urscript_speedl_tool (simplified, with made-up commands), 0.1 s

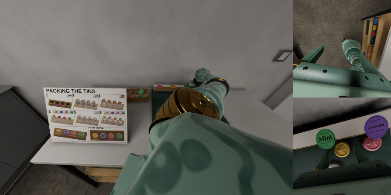R 386 496 696, 0 94 34, 100 1 -3, 67. L -392 207 -272, 0 100 0, 34 0 94, 110. Base. Head -70 39. Camera 536, 0 63 78, 100 0 0

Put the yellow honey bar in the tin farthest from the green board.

right: speedl(in_tool([-0.004, -0.001, 0.019, 0.00, 0.00, 0.00]), a=5)
right: rq_move(101)
left: speedl(in_tool([0.000, 0.000, 0.000, 0.00, 0.00, 0.00]), a=5)
left: rq_move(0)
set_base([0.000, 0.000, 0.00])
set_head([0.00, 0.00])
